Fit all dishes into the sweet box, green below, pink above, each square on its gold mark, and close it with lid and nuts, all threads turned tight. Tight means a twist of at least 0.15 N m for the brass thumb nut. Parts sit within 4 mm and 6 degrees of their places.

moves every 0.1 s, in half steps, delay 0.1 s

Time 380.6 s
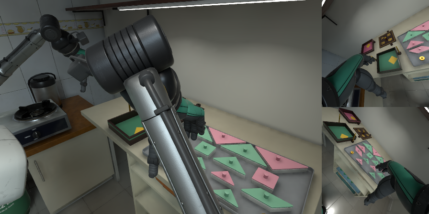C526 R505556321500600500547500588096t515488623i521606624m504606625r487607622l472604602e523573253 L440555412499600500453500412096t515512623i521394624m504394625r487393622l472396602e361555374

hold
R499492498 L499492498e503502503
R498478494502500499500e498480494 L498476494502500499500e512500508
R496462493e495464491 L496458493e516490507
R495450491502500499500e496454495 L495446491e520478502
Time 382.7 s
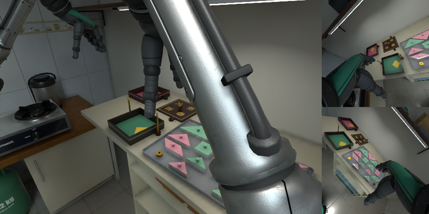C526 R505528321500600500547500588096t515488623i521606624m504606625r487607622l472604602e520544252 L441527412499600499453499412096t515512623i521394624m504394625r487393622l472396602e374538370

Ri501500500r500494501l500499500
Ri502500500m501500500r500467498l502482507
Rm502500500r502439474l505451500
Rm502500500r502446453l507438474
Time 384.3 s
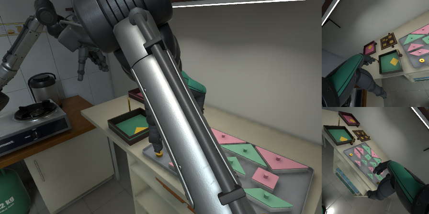C526 R505549321500600500547500588055t515510624i524578625m506583625r490540566l479539560e521553240 L441548412499600500453500412096t515512623i521394624m504394625r487393622l472396602e367553376

R497600497t500510500i500490500m500488500 L500602500
R499594498t500509500i500495500m500489500 L500598500
R499578498t500508500i500497500m500495500 L500582500e470546501
R499552498t500503500m500497500 L500556500
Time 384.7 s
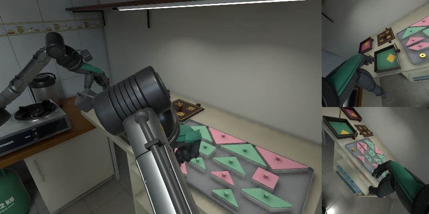C526 R505570321500600500547500588030t515523624i524568625m506568625r490540566l479539560e519560228 L441569412499600500453500412096t515512623i521394624m504394625r487393622l472396602e361568379

R499526498t500499500i500499500 L499530498
R502510499t500504499i500497499m500496499l500500499 L499514498
Rt500502500i500499500m500499500l501500500
R500500500t500503500i500499500m500499500
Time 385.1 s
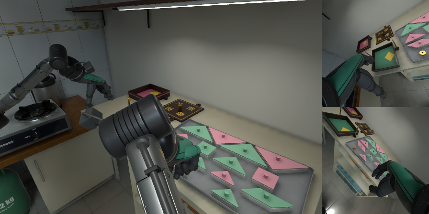C526 R505575320500600501547499588024t515526624i524565625m506565625r490540566l479539559e517562224 L440575412499600500453499412096t515512623i521394624m504394625r487393622l472396602e358572379

Rt500500501i500501500m500501500l500500501
Ri500501500 B501501500
B504503499
B510505499
Rt500500499 B516508498
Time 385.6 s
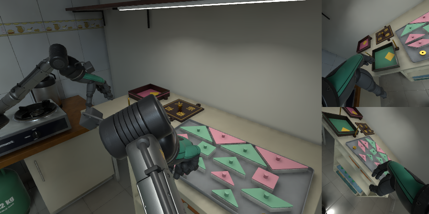C526 R505575321500600501547499588024t515527625i524566625m506566625r490540566l479539560e517562225 L441575412499600500453499412096t515512623i521394624m504394625r487393622l472396602e358572380

B521512497
B525515496
B530517496
B534519495
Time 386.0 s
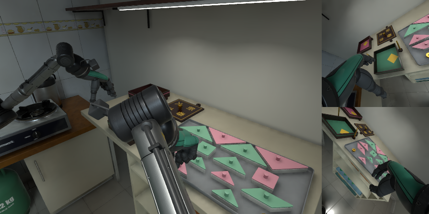C526 R505575330500600501548499588024t515527624i524566625m506566625r490540566l479539560e517562233 L442575422499600500452499412096t515512623i521394624m504394625r487393622l472396602e359572389

B536521495
B538522495
B540523495
B541523494
